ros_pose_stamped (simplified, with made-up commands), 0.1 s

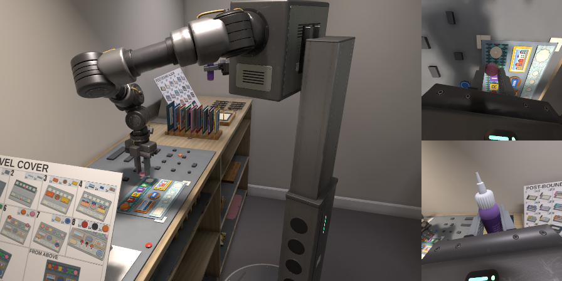R 555 -279 1215, 81 57 -14, 57 -82 0, 32. L 421 302 926, 0 1 -100, -99 -16 -1, 29. Base. Camera -383 982 1467, 54 -75 -38, -81 -59 0
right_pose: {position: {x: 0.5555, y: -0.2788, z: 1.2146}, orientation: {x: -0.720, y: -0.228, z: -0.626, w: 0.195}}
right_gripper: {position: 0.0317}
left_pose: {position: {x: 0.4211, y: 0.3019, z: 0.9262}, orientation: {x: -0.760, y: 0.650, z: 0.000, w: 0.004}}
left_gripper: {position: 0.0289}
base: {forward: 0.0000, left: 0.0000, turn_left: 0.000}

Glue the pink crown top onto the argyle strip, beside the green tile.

right_pose: {position: {x: 0.5552, y: -0.2788, z: 1.2149}, orientation: {x: -0.719, y: -0.228, z: -0.626, w: 0.196}}
right_gripper: {position: 0.0000}
left_pose: {position: {x: 0.4211, y: 0.2761, z: 0.9091}, orientation: {x: -0.741, y: 0.671, z: 0.001, w: 0.000}}
left_gripper: {position: 0.0262}
